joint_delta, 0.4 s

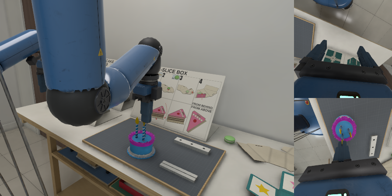R joints -2 -5 113 0 -108 104, 399 -205 153, 0 0 -100, 98 -21 0, 1. L joints -1 -5 119 0 -114 1, 392 211 187, 0 0 -100, 0 100 0, 94. Torso joints 816. Base. Camera -149 -434 413, 88 37 -30, 40 -92 4

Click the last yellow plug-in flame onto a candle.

R500496481500523500499 B500500500
